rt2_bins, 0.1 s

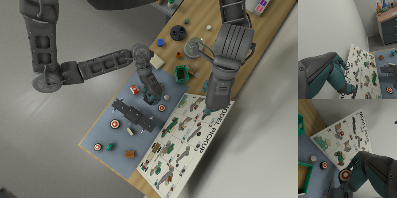R 345 -46 126, 43 -36 -83, 84 50 21, 29, tips 14 16 125, 15 74 125, 6 45 63, -10 43 56. L 443 102 405, 0 0 -100, -96 29 0, 35, tips 15 -12 124, 15 -81 125, 7 -44 74, -10 -40 66. Base. Camera 492 -100 1040, -16 5 -99, 28 96 1

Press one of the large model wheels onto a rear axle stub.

0 132 136 124 115 127 132 220 128 128 128 128 128 128 128 128 128 128 128 128 128 128 128 128 128 128 161 128 128 128 128 128 128 128 128 128 128 128 128 128 128 128
